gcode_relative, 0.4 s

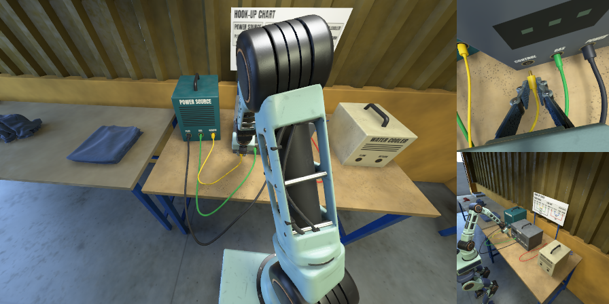R 556 126 77, 40 1 -91, 2 -100 0, 19. Base. Camera 0 142 663, 69 7 -72, 10 -100 0

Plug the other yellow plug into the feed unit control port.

G91 G1 X7.0 Y0.2 Z-2.8 A0.2 B-0.3 C0.1 S0.0
